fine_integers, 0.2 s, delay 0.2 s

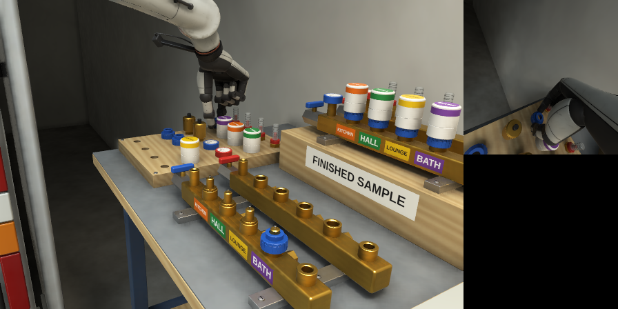R 810 135 922, 0 0 -100, 91 41 0, 14, tips 22 43 176, 22 93 178, 10 64 89, -14 61 80, -31 59 72. Base. Camera 153 -672 1202, 62 70 -34, 75 -66 2
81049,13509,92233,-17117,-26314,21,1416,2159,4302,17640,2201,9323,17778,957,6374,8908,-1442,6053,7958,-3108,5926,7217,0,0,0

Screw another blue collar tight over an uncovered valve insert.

79815,11731,98641,-16436,-26765,48,0,2261,5639,17314,2348,8034,17399,956,6366,8862,-1460,6069,7944,-3035,5887,7253,0,-8,-4
